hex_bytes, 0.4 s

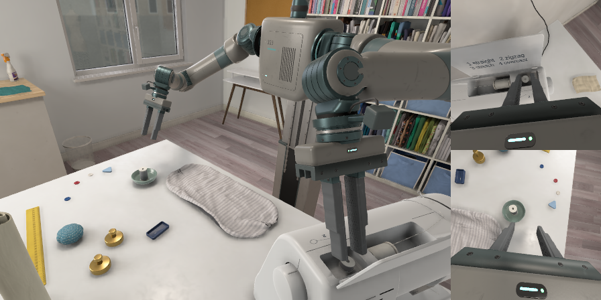R -323 482 1038, -28 91 -31, -75 0 66, 61. L 196 318 286, 14 90 -40, -94 0 -33, 25. Camera 654, 1 47 88, 100 -2 0

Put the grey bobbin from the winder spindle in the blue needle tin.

80380E80780080080086B80B7FE7FC800800800CDF
